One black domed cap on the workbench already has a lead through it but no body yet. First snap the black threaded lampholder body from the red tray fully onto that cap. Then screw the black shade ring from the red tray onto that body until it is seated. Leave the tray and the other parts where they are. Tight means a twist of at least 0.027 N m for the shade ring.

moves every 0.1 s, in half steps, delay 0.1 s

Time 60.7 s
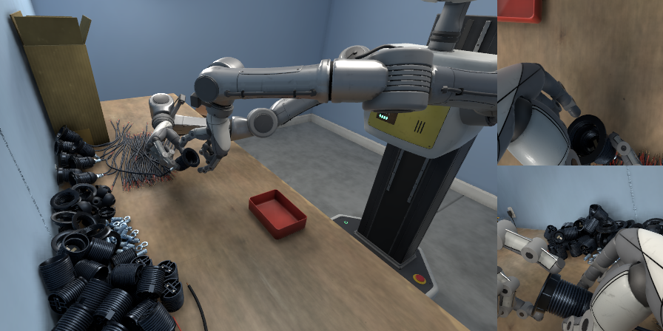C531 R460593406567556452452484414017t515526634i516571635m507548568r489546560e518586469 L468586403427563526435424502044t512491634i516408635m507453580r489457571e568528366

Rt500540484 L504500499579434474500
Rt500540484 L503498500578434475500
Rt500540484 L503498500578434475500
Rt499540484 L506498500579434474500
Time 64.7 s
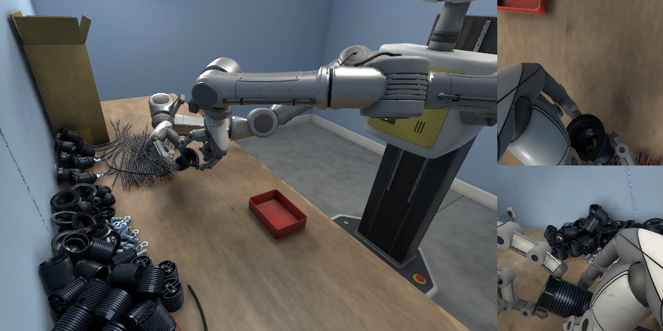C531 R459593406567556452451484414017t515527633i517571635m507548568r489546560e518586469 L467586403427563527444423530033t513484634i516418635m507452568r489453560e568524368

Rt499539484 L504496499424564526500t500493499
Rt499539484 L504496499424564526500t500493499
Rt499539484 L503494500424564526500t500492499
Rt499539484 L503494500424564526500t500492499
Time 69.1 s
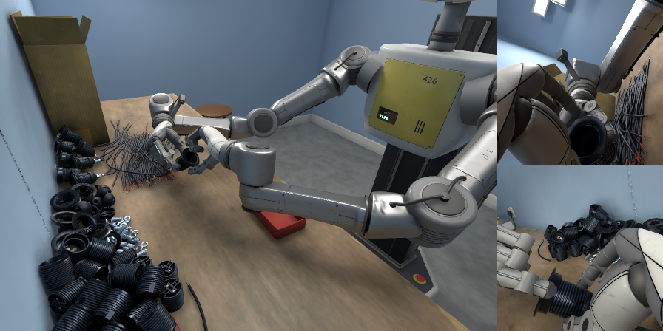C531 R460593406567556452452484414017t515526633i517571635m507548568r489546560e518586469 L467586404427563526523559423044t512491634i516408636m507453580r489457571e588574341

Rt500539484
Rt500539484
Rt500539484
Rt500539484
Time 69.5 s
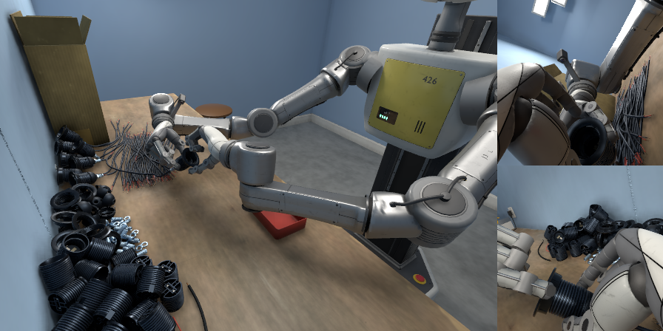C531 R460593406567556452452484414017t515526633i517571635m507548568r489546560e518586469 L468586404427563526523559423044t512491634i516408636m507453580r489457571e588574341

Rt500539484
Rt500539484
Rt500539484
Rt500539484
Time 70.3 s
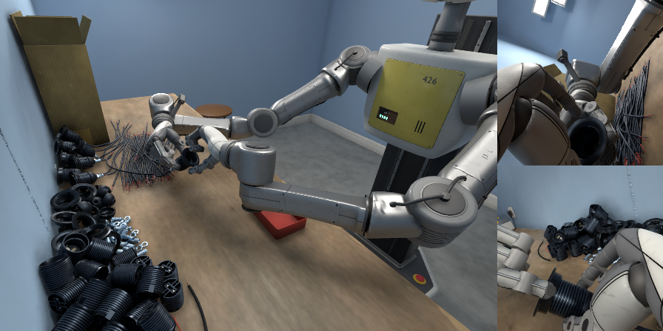C531 R460593406567556452452484414017t515526633i517571635m507548568r489546560e518586469 L468586404427563526524559423044t512491634i516408636m507453580r489457571e588574341

Rt500539484 L504496501t500499500i500501500m500500501r500500501
Rt500539484 L503496500501500501500t501497500i500503500m500500501
Rt500539484 Lt501495500i500505500r500500501
Rt500539484 Lt502491500i500509500
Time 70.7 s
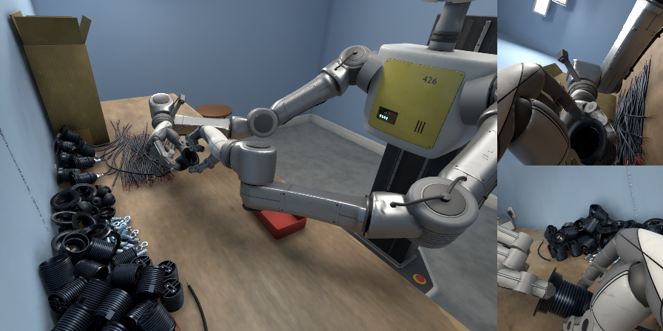C531 R460593406567556452452484414017t515526633i517571635m507548568r489546560e518586469 L468586404427563526524560423038t512487634i516413636m507453581r489457572e589575341

Rt501539485 Lt500501500i500503500
Rt501539484 Lt499499500i500502500m500500499r500500498
Rt501539484 Lt500495500i501506499m500500496r500500497
Rt501539485 L504498499497502500500t500493500r500500497
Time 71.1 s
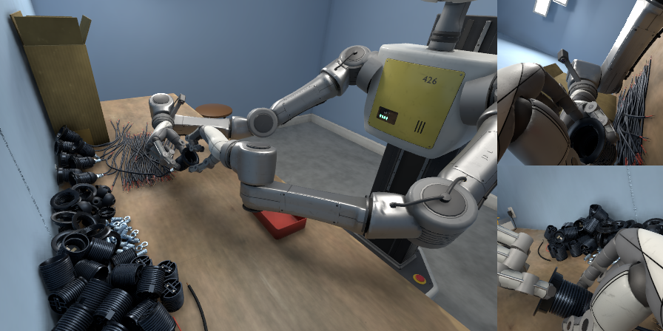C531 R460593406567556452452484414017t515526633i517571635m507548568r489546560e518585469 L468586404427563526524560423035t513486634i517417636m507453579r489457570e589575341

Rt501539485 L503498500473522510500t500490499i500508499m500500497r500500497
Rt501539484 L503498500444548520500t500490499i500508499m500500497r500500497
Rt501539484 L503498500427562526500t500491499m500500497r500500497
Rt501539484 L503498500421566526500t500492499i501509499m500500497r500500497
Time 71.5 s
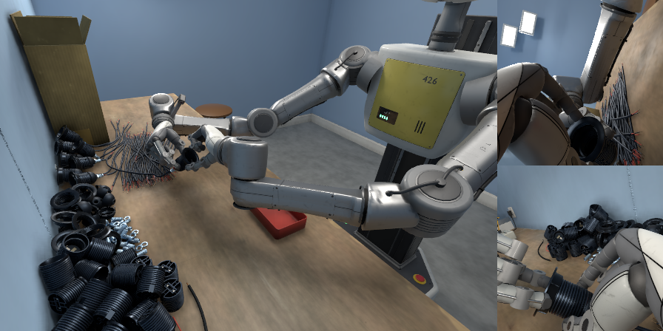C531 R459593406567556452452484414017t515526633i517571635m507548568r489546560e518586469 L468586404426562526492530405033t513484634i516417635m507453574r489457566e582565344

Rt501539485 L504498499420566525500t500492499m500500497r500499497
Rt501539484 L504496499421566523500t500491499m500500497r500499497
Rt501539484 L504496499422566525500t500491499m500500497r500499497
Rt501539484 L503496500421564526500t500491499m500500497
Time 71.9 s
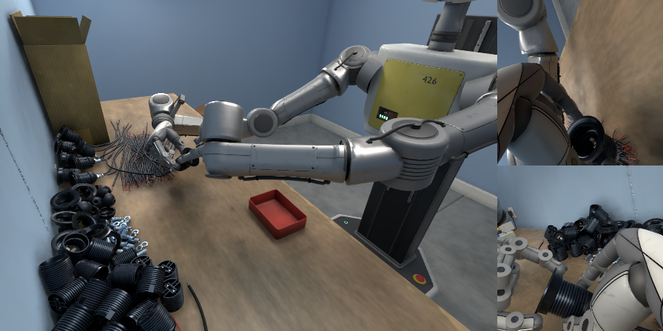C531 R460593406567556452452484414017t515526633i517571635m507548568r489546560e518585469 L468587404426562527450477416033t513485634i516417635m507453571r489456563e574551352

Rt501539484 L503496500421564526500t500491499m500499497r500499498
Rt501539484 L504494499420564525500t500492499r500498499
Rt501539484 L504494499420564525500t500492499
Rt501539484 L504494499421566526500t500492499
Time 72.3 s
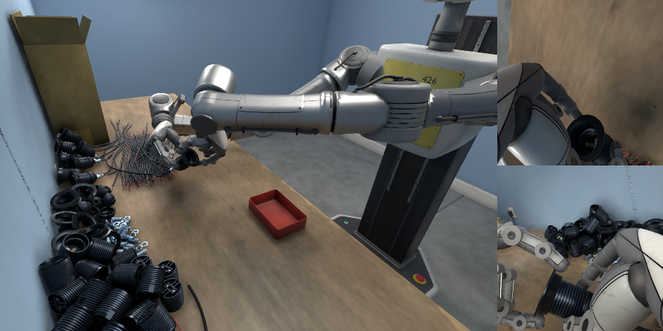C531 R460593406567556452452484414017t515526633i517571635m507548568r489546560e518585469 L467587403426562526432431475033t513484634i517418635m507452568r489454560e568536363

Rt501539484 L503494500421566526500t500492499
Rt501539484 L503494500420566528500t500492499
Rt501539484 L503494500420564528500t500492499
Rt501539485 L503494500422564528500t500493499
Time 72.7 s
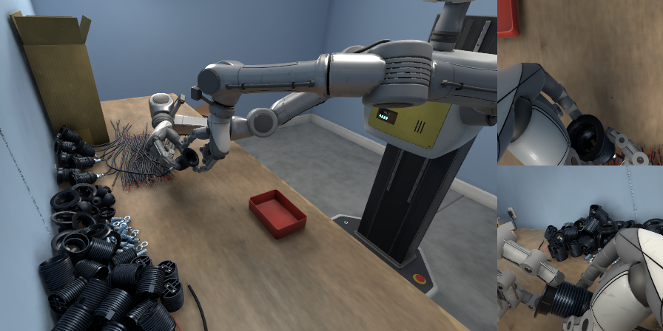C531 R459593406567556452452484414017t515526633i517571635m507548568r489546560e518585469 L467587403427563526454426549033t513484634i517417635m507452568r489453561e568522368

Rt501539485 L501494501422566528500t500493499
Rt501539485 L501494501421566526500t500493499e503444542
Rt501539485 L504494501421566526500t500493499
Rt501539485 L506494503424564526500t500494499i501507499
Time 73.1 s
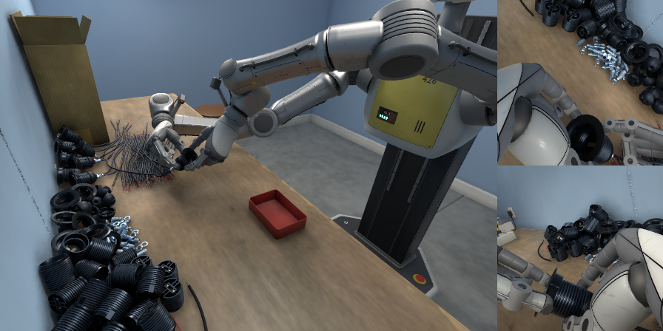C531 R460593406567556452452484414017t515527634i517571635m507548568r489546560e518585469 L467586403427563526503465594033t513484634i516418635m507452568r489453561e569509374

Rt501539485 L506496503449544517500t500497500i500503500
Rt501539484 L504496501479518507500t500499500i500499500
Rt501539484 Lt500501500
Rt501539484 L506498500i500499500
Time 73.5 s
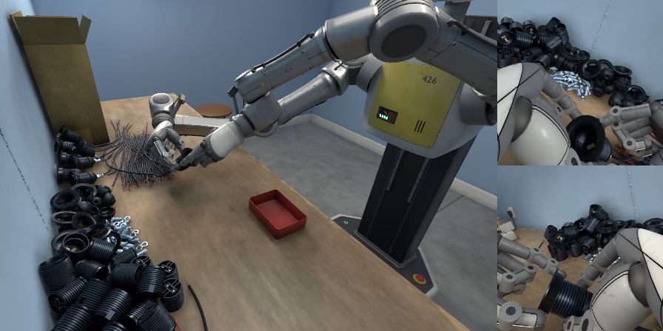C531 R460593406567556452452484414017t515526633i517571635m507548568r489546560e518585469 L467586404427563526530497595035t513485634i516416635m507452568r489453561e570502382

Rt501539485 Lt500501500
Rt501539484 Lt500502500i500498500
Rt501539484 Lt499505500i500493500m500501502r500501502
Rt501539484 Lt499505500i500491500m500501506r500501505
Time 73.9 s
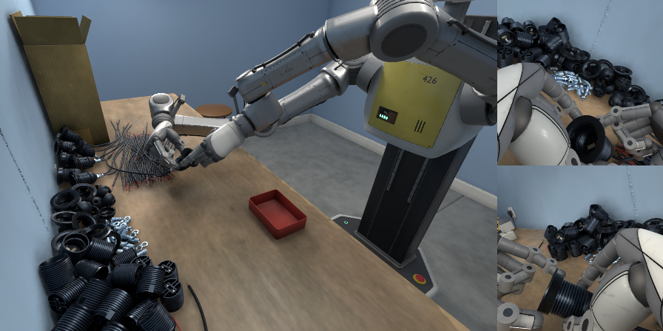C531 R460593406567556452452484414017t515526633i517571635m507548568r489546560e518585469 L467586404427563526530497595038t512487634i516414635m507452568r489453561e570502382

Rt501539485 Lt499503500i500494500m500502508r500501506
Rt501539485 L504498499503498500500i500499500m500501508r500501506
Rt502539484 L504498499527478493500m500500506r500501505
Rt502539484 L503498497558452481500r500502504
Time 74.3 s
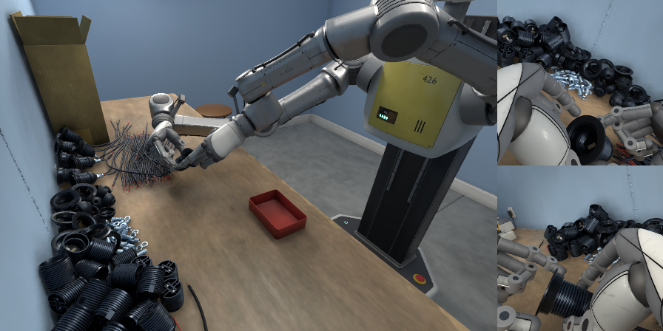C531 R460593406567556452452484414017t515526634i517571635m507548568r489546560e518585469 L467586404426563526528493596044t512491634i516407636m507454577r489455568e570502382

Rt502539484 L501498499573438474500m500499502
Rt502539485 L501500499578434472500
Rt502539485 L504500499579434474500
Rt502539484 L506500500579436474500
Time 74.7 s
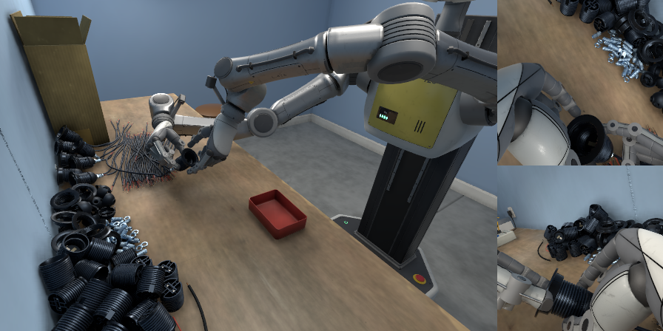C531 R459593406567556452452484414017t515526634i517571635m507548568r489546560e518585469 L467586403426563525472439574044t512491634i516408636m507453580r489457571e568514372

Rt502539484 L503498500579436474500
Rt502539484 L503500500579434474500
Rt502539485 L504500501579434474500
Rt502539485 L506500500578434475500
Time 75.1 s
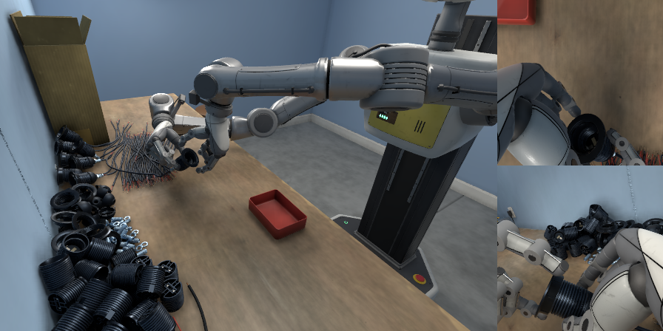C531 R460593406567556452452484414017t515526633i517571635m507548568r489546560e518585469 L467586404427563525439423516044t512491634i516408636m507453580r489457571e567524369

Rt502539484 L506500500579434477500
Rt502539484 L504500499579434477500
Rt502539485 L504500501579434474500
Rt502539485 L504498501579436474500
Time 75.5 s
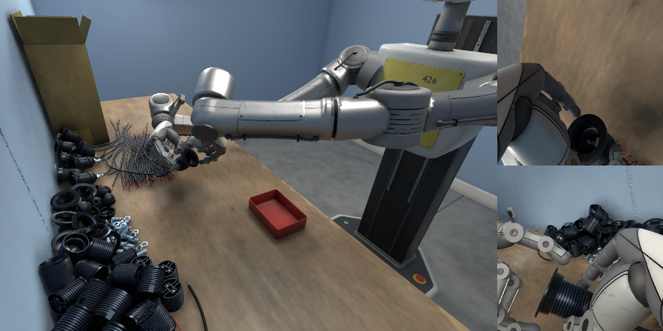C531 R460593406567556452452484414017t515526634i517571635m507548568r489546560e518585469 L467587404427563525438454436044t512491634i516408636m507453580r489457571e570541360

Rt502539484 L504498501579436477500
Rt502539484 L504498499579434477500
Rt502539485 L506498500579434474500
Rt502539485 L504498501579434474500
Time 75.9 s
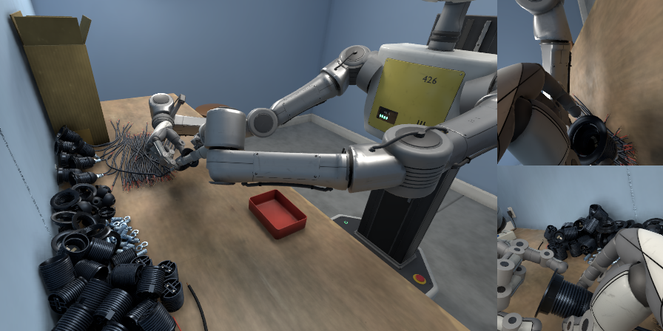C531 R460593406567556452452484414017t515526634i517571635m507548568r489546560e518585469 L467586404427564525477512403044t512491634i516408636m507453580r489457571e578557347

Rt502539485 L503498503579434477500
Rt502539484 L504496501578434478500
Rt502539484 L506496500554456485500
Rt502539485 L506498500521482496500
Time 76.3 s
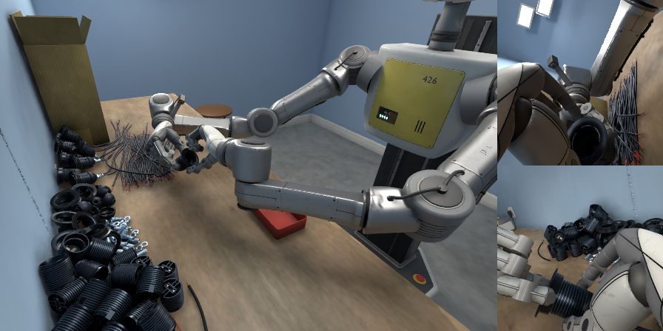C531 R460593406567556452452484414017t515526633i517571635m507548568r489546560e518585469 L467586404427563526523558422044t512491634i516408636m507453580r489457571e588574341

Rt502539485
Rt502539485
Rt502539484
Rt502539484
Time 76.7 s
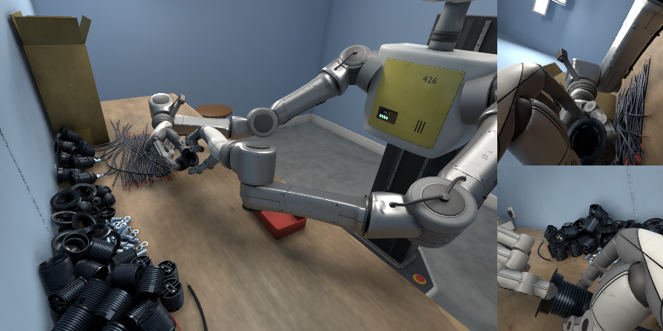C531 R460593406567556452452484414017t515526634i517571635m507548568r489546560e518585469 L467586404427563526524559423044t512491634i516408636m507453580r489457571e588575341

Rt502539485 L503496500501502501500i500501500
Rt502539485 L501496499501506501500t500495500i500506500m500500498r500499499
Rt502539485 L503498500501506501500t500499500i500502500m500500501r500500501
Rt502539484 Lt500496500i500503500m500500501r500500501
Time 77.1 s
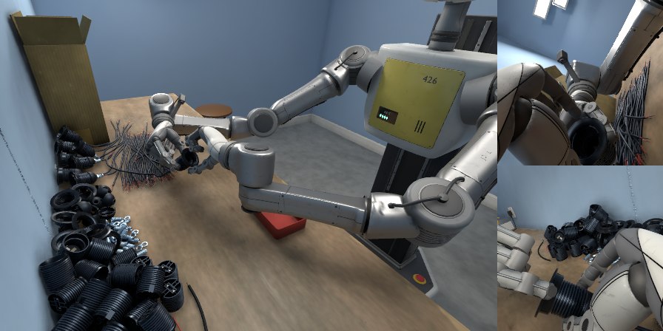C531 R460593406567556452452484414017t515526634i517571635m507548568r489546560e518585469 L467586404427562528522560423040t512489634i516411636m507453579r489456570e588575342

Rt502539484 L503498500t501494500i500505500
Rt502539485 Lt501491500i500509500
Rt502539485 Lt500501500i500505500
Rt502539484 Lt499502500i500502500
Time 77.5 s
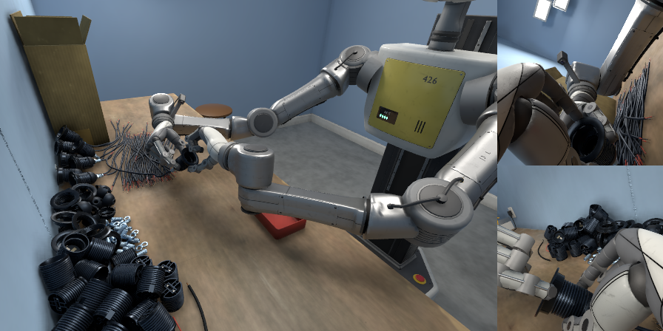C531 R460593406567556452452484414017t515526634i517571635m507548568r489546560e518585469 L467586404427562528521560423034t513485634i516416636m507453580r489457572e588576342

Rt502539484 Lt500496500i501506499m500500498r500500498
Rt502539485 L503496500497502503500t500491499i501508499m500500496r500500497
Rt502539485 L503498500473522510500t500492499r500500497
Rt502539485 L503498500442546522500t500491499i500509499m500500497r500500497
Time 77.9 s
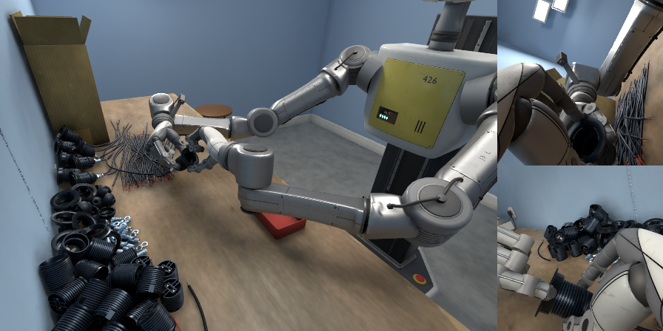C531 R460593406567556452452484414017t515526634i517571635m507548568r489546560e518585469 L467586404427562528518558420034t513485634i516417635m507453577r489457569e588576342

Rt502539484 L503498500425560528500t500492500m500500497r500500497
Rt503539484 L503498500422566528500t500492500i501509499m500500497r500500497
Rt503539485 L504498499422566528500t500492499m500500497r500500497
Rt503539485 L504498499421564529500t500491499m500500497r500499497
